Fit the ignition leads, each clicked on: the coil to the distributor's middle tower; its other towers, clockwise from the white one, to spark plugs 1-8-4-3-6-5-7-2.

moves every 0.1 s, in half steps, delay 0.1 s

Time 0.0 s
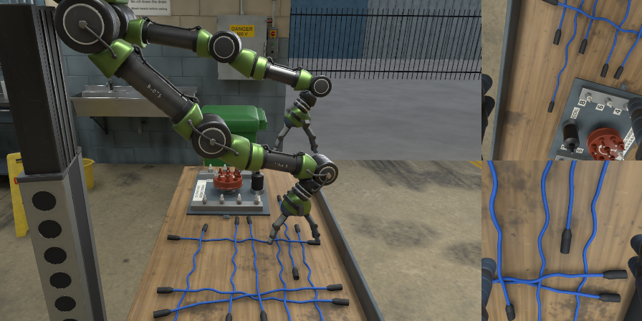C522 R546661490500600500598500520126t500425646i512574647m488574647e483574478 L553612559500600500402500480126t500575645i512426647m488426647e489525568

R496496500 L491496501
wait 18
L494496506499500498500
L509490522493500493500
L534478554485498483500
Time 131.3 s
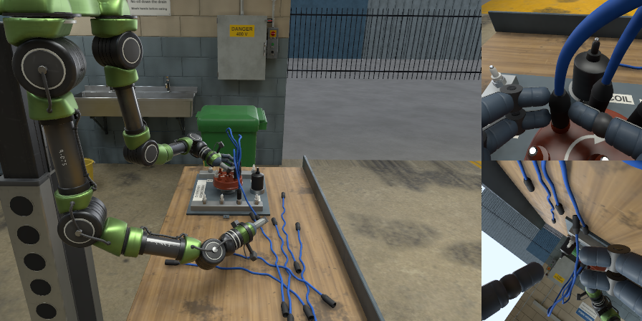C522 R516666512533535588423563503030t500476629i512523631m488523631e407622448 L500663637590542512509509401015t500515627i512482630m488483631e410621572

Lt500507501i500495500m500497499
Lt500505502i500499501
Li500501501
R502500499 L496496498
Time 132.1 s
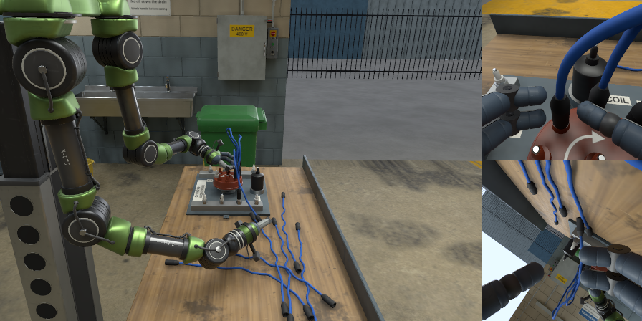C522 R520666512533535587421561505030t500476629i512523631m488523631e409622448 L499659637590542512509509401026t500522630i512479631m488479630e410621571

R621508497506518525500 L425392497498492497500
R640510497505520530500 L413378505495484492500
R652508494504522533500 L414366516488470484500
R652506494502524534500 L417360526481458477500
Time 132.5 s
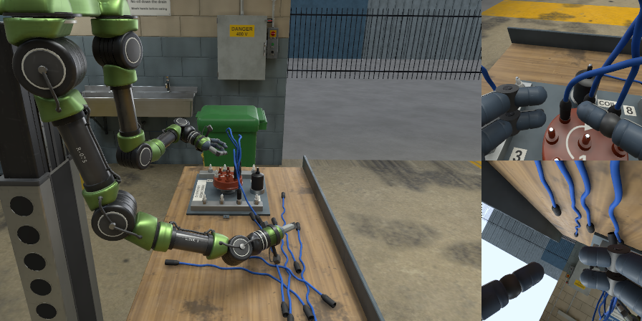C522 R541668512536537585414548516030t500476629i512523631m488523631e426620452 L486641637590540517515507401026t500522630i512479631m488479630e406622565

R635502493501522532500 L427354527475448468500
R613500496501518528500 L441350523471446461500
R581498494499514522500 L483350511470448455500
R553496495500510514500 L529356498469454451500
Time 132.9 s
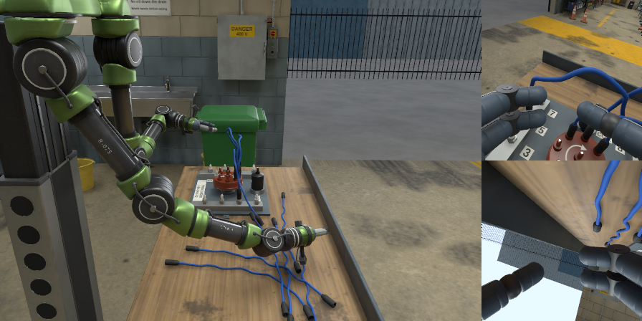C522 R564669511539543582409532527030t500476629i512523631m488523631e450610456 L475616642588528538543488411026t500522630i512479631m488479630e403622555

R528496496498506508500 L579380483472462451500
L610408469477470455500
L623436456481476462500
L623454444484480470500
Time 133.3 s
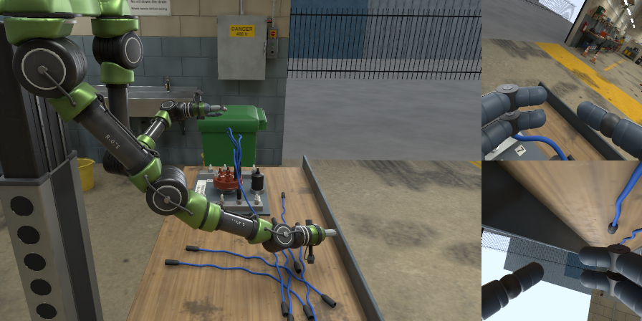C522 R570669511539545580408527530030t500476629i512523631m488523631e458605458 L488596640583513554554461426026t500522630i512479631m488479630e399622548

R497498499500500500500 L613466432486482474500
L604472421485482476500
L590478413485480476500
L577484407483478477500
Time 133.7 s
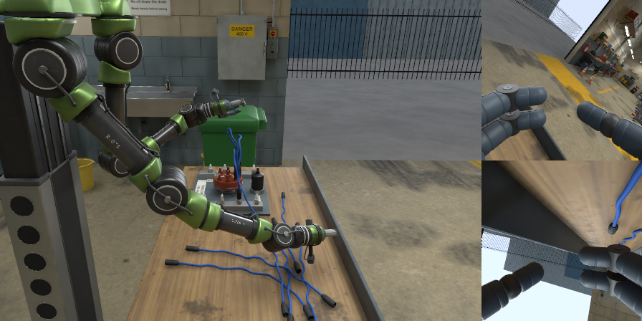C522 R570669511539546580408527530030t500476629i512523631m488523631e458604458 L508589629578506562555446436026t500522630i512479631m488479630e394621549

L558492400484476482500
L541500396482476486500
L524512391480474491500
L509528390479472497500
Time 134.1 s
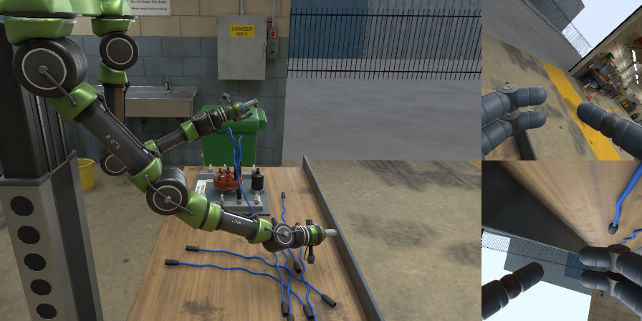C522 R570669511539546580408527530030t500476629i512523631m488523631e458604458 L518588612569505572557434451026t500522630i512479631m488479630e391621553

L500556387473470505500
L497582386468470513500
L499606390462470519500
L505622398458470524500
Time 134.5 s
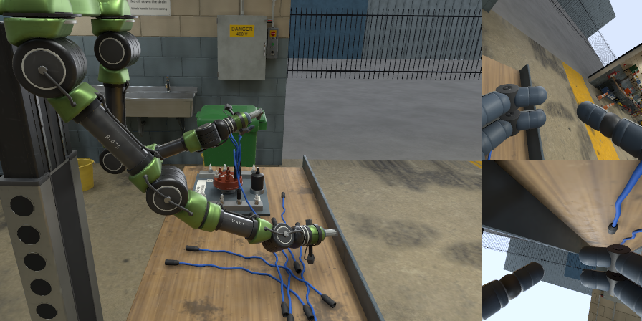C522 R570669511539546580408527530030t500476629i512523631m488523631e458605458 L519599593555520581566430472026t500522630i512479631m488479630e392621558

L510632407455472526500
L514636413454472529500
L519638417454472529500
L526638420453470530500
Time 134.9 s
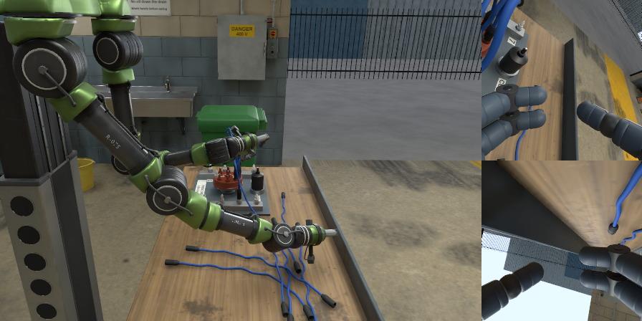C522 R570669511539546580408527530030t500476629i512523631m488523631e458605458 L521622577536548580578438502026t500522630i512479631m488479630e403622558

L527638419451468531500
L525634416450464534500
L517630409451458535500
L507624409454458536500
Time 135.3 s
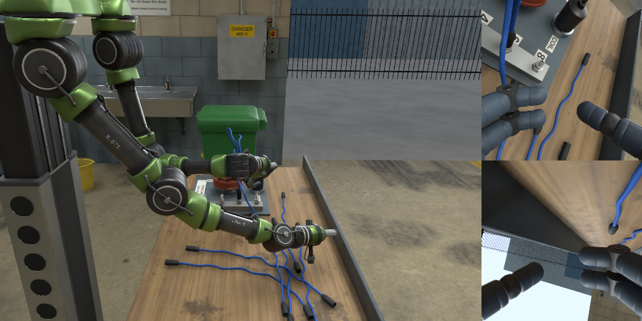C522 R570669511539546580408527530030t500476629i512523631m488523631e458605458 L525647563510573568584458533026t500522630i512479631m488479630e421620551

L499618434468466527500
L493610467480480517500
L491594494
L492570505
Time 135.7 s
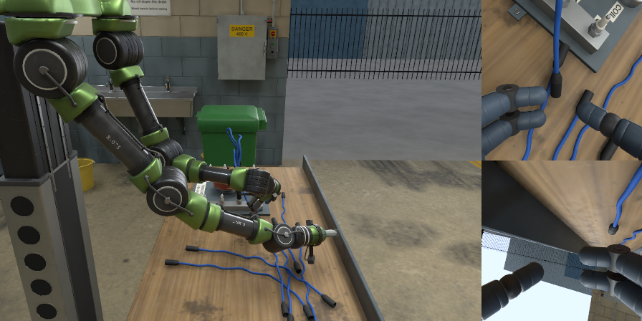C522 R570669511539545580408527530030t500476629i512523631m488523631e458605458 L525668552486583553581479555026t500522630i512479631m488479630e437615544

L494540506
L498518504
hold
L498500501
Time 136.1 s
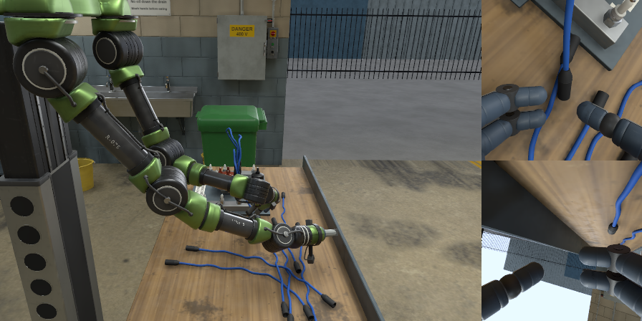C522 R570669511539545580408527530030t500476629i512523631m488523631e458605458 L524676552486584552581479555026t500522630i512479631m488479630e439614544

R497496499
hold
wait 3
L499502506494494501500t500502500i500498500m500498500
L500508512488486503500
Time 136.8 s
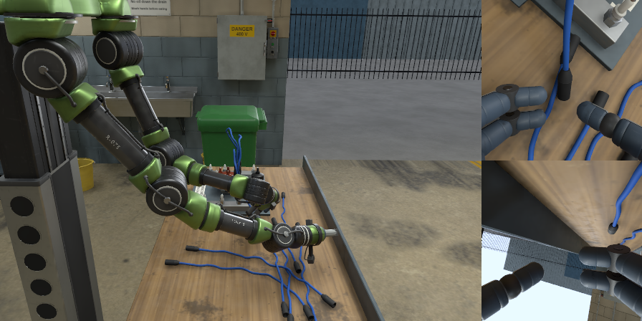C522 R570669511539545580408527530030t500476629i512523631m488523631e458605458 L524676552486584552581480555026t500522630i512479631m488479630e438614544

L501512521482478504500m500498500
L501518525478474507500
L501518528475472506500
L501522528475472506500
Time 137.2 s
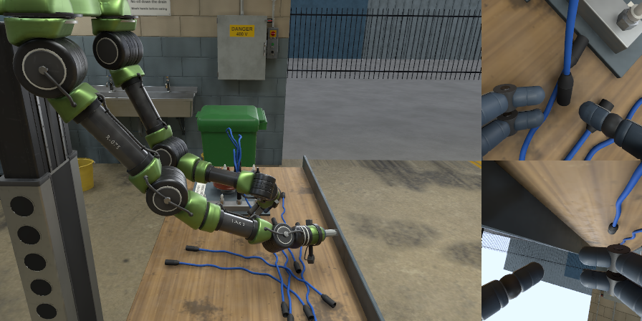C522 R570669511539545580408527530030t500476629i512523631m488523631e458605458 L524678555477589540574488567030t500524630i512477631m488477631e442613545

L497524525479476504500
L496526519483482503500
L491530515
L489528512
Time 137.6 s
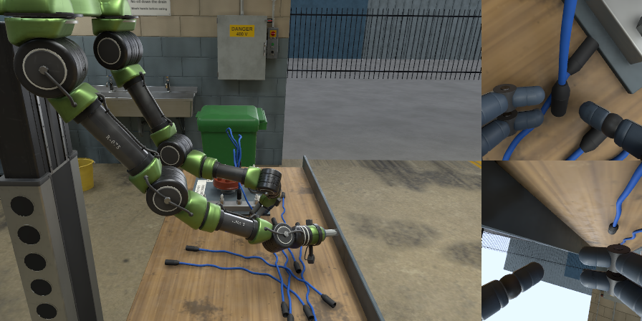C522 R570669511539545580408527530030t500476629i512523631m488523631e458605458 L524683559470592526564499577030t500524630i512477631m488477631e446611548

L490520506
L494510501500500500500
hold
hold
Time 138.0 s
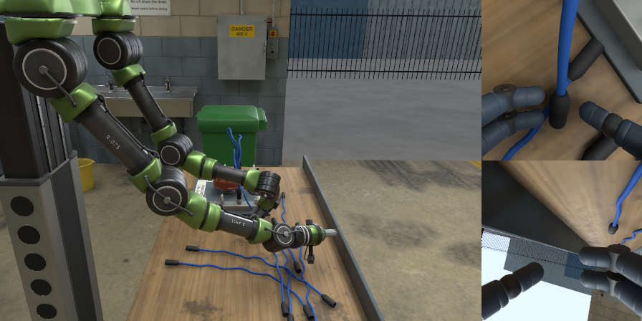C522 R570669511539545580408527530030t500476629i512523631m488523631e458605458 L523687560470592525563500577030t500524630i512477631m488477631e447611549

hold
Lt500495500i500505500m500505500
hold
Lt500495500i500505500m500505500
Lt500495500i500505500m500505500
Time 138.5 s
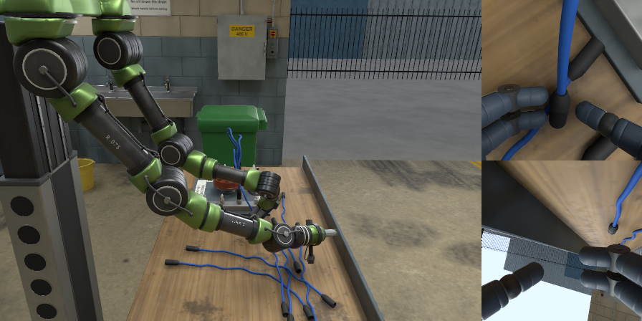C522 R570669511539545580408527530030t500476629i512523631m488523631e458605458 L523687560470592525563500577022t500520630i512481631m488481631e447611549

Lt500495500i500505500m500505500
Lt500495500i500505500m500505500
Lt500495500i500502500m500505500
Lt500496497i500503498m500503498
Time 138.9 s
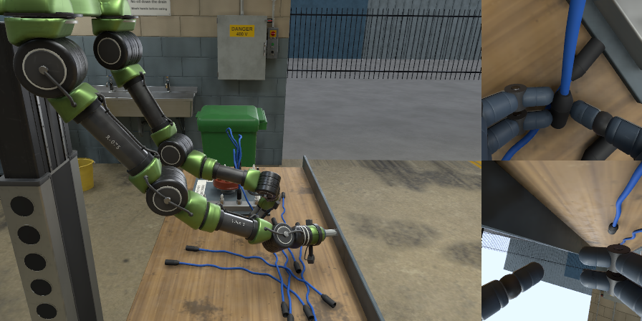C522 R570669511539545580408527530030t500476629i512523631m488523631e458605458 L523687560470592525563500577014t500515630i512485631m488485631e447611549

L498498501t500487490i500510494m500510494
Lt500480483i500517489m500516489
Lt500479483i500519489m500518488
Lt500481487m500519488
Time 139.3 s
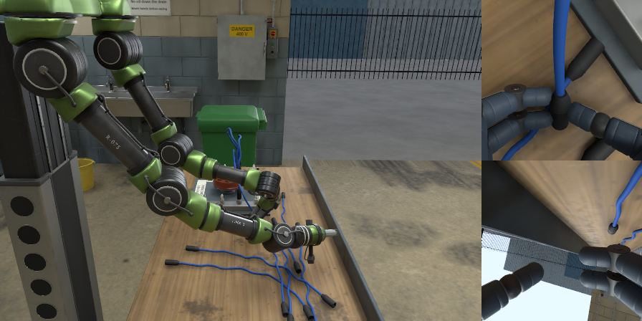C522 R570669511539545580408527530030t500476629i512523631m488523631e458605458 L523687560470592525563500577009t500511626i512484631m488485631e447611549

Lt500484490i500521487
Lt500484491m500519487
L497488499
L498472501
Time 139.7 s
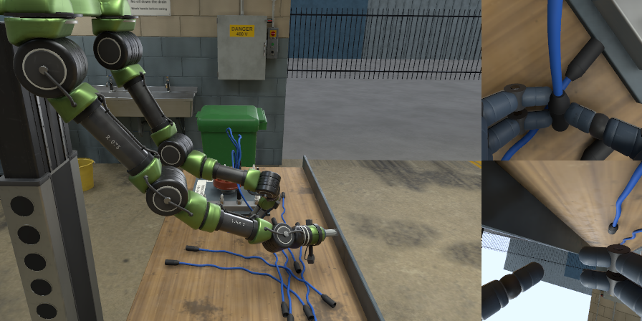C522 R570669511539545580408527530030t500476629i512523631m488523631e458605458 L523686560470592525563500577009t500511625i512484631m488485631e447611549

L502446503502504499500
L508422509502510496500
L521410522508524490500
L540416541517542482500t500485492i500521486m500520487
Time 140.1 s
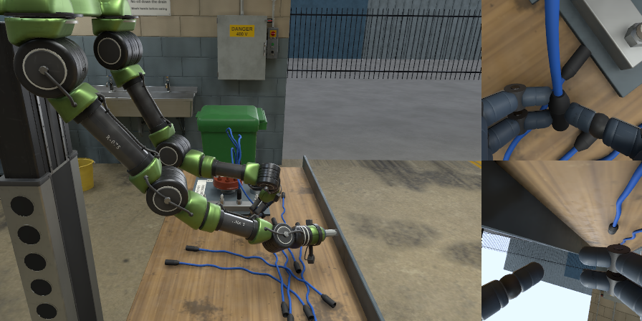C522 R570669511539545580408527530030t500476629i512523631m488523631e458605458 L524677561472592526566499575009t500511625i512484631m488486631e444612550

L551426555527558479500
L559430560535564476500
L560424562542564473500
L556416564546558469500
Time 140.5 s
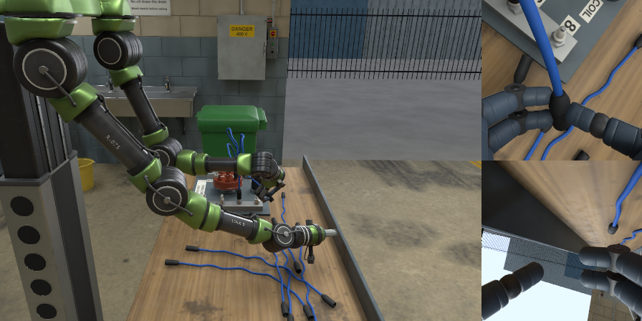C522 R570669511539545580408527530030t500476629i512523631m488523631e458605458 L534664571495589546585480548009t500511626i512484631m488486631e437616552

L549406566550552464500
L539398570552546458500t500485492i500521485m500519485
L527394570551544454500
L516390568549544450500
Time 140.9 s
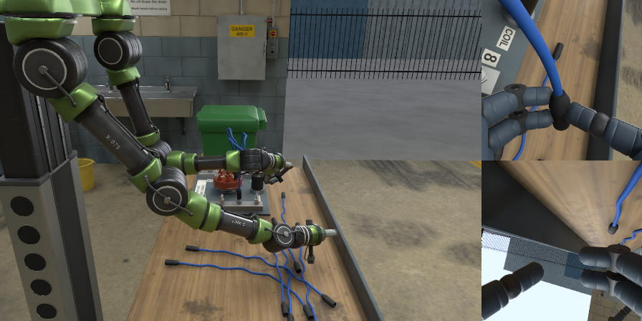C522 R570669511539545580408527530030t500476629i512523631m488523631e458605458 L543647583530569566587452511009t500511626i512485631m488486631e427619555

L506386558546546452500
L500378545540548458500
L493372535535550466500t500485493m500520485
L484360531533552474500
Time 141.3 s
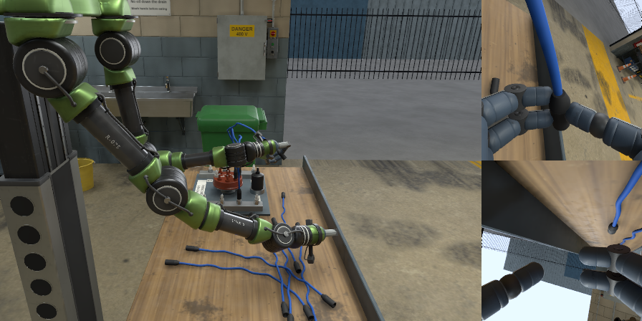C522 R570669511539545580408527530030t500476629i512523631m488523631e458605458 L546626593563538568569432474009t500511626i512485631m488486631e413622558

L470354535534552483500
L449360546535548495500
L426380558535540507500
L399410573534532517500
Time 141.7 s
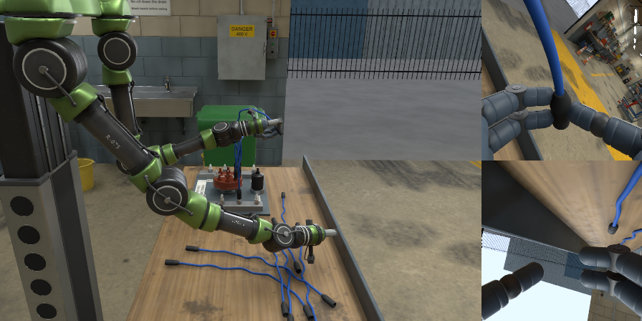C522 R570669511539545580408527530030t500476629i512523631m488523631e458605458 L541602599584520551551436443010t500512628i512485631m488486631e405622558

L378442581530526521500
L363464583527520524500
L353480578525518525500
L348490567522514524500
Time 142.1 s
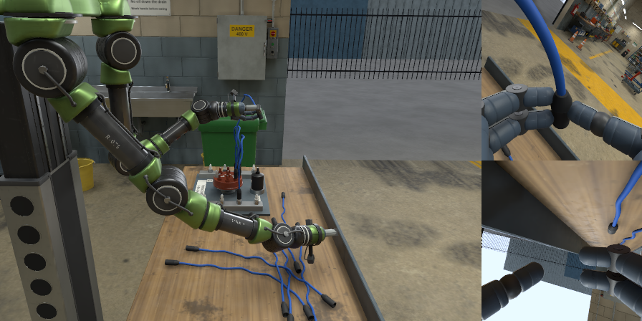C522 R570669511539545580408527530030t500476629i512523631m488523631e458605458 L520592613588523542547453425010t500513628i512486630m488486631e400622555

L346502559522514524500
L348518555522512524500
L356536560525512525500
L372562571525512525500
